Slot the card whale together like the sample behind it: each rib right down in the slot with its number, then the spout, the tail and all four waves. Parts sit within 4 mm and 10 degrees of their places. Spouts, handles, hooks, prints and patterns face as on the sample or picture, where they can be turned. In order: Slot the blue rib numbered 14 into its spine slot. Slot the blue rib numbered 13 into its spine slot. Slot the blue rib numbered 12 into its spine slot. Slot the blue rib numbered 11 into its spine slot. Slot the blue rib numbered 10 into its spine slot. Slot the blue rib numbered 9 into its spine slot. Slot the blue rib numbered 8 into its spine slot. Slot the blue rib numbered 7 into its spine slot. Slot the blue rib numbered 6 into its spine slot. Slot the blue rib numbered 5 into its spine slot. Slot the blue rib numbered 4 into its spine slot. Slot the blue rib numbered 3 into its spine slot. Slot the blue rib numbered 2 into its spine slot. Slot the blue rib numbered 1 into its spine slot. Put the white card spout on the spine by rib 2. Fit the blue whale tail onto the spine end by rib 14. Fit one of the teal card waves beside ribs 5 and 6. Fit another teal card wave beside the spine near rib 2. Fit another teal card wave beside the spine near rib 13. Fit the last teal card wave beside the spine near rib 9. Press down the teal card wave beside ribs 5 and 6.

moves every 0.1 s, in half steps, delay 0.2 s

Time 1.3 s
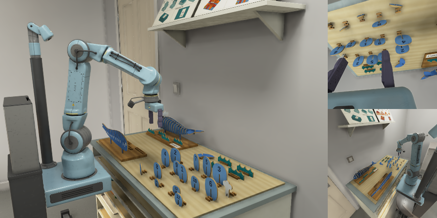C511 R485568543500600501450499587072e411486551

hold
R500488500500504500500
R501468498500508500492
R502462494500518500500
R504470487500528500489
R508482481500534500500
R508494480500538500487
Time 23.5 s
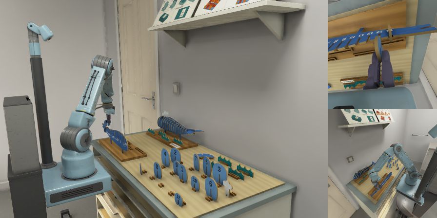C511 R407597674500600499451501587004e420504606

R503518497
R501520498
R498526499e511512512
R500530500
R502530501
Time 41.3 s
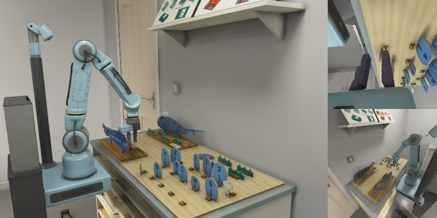C511 R462601574501600497582500557023e412486557

R541530421498534499500e554512481
R539536428499534498500e561516479
R527542447499528498500
R515542471498518499500
R505524491500508500500
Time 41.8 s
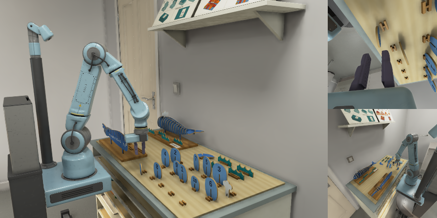C511 R473609552501600497596500527023e426489553

R501508498
hold
hold
R494520498
R489540496499500502500
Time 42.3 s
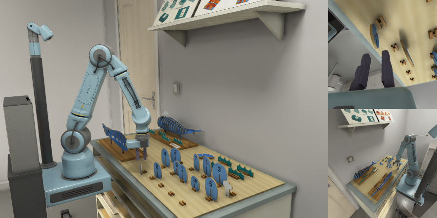C511 R474613550501600497598500522023e433492552

R489548496
R490544499
R494530500
R498514499
hold
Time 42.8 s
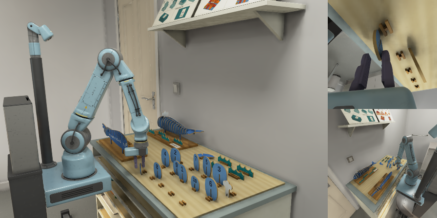C511 R472623550500600497598501521023e442496552

hold
R500500500500500500477
hold
hold
hold
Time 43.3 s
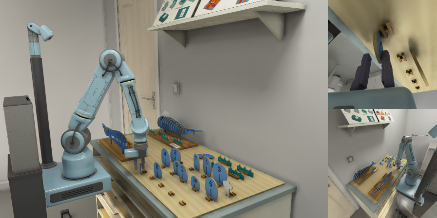C511 R472624549500600497598501521018e444497553

hold
hold
R500496500
R500478500
R499454502500498500500
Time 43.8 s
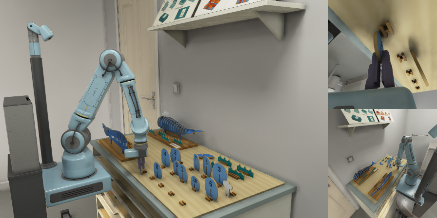C511 R472624549500600497598501521004e444497553

R495432509500490500500
R492422520500480500500
R481428542500472500500
R470440564500466500500
R462456576502462501500
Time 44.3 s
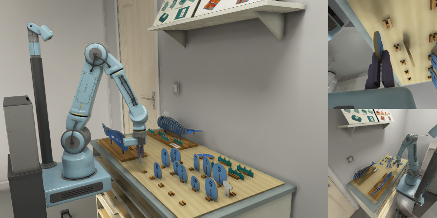C511 R470608553501600497595500532004e428490553

R458466583502462501500
R455470591501462502500
R455470593501462502500
R458472590502462501500
R456474589502462501500
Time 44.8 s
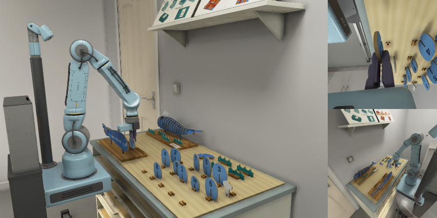C511 R459597575501600497578501563004e409486556

R455476591502462501500
R456476589502462501500
R458478590501462502500
R458480588501464502500
R456482589501462502500
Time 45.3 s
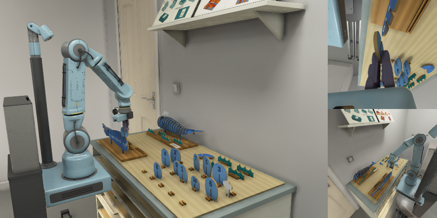C511 R446590599502600498550501586004e401485558

R455484587502462501500
R460486584500462500500
R460488584499462502500
R457490585501464502500
R457490585502462501500
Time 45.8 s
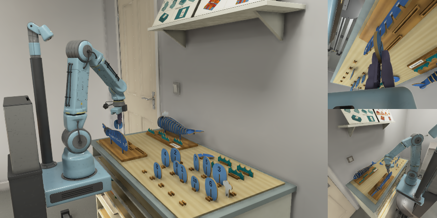C511 R435585622501600499516501599004e405486563

R457490585502462501500e539514543
R457492585499462502500
R460496584499464502500
R458500583502462501500
R460516576502464501500
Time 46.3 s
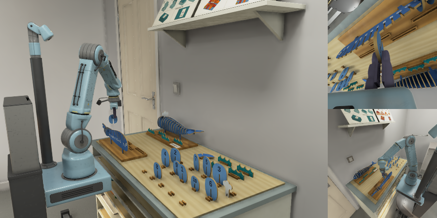C511 R422583648500600499477501597004e417491579

R465536567500466500500
R475550547500474500500
R489550522500484500500
R496530505
R499510502
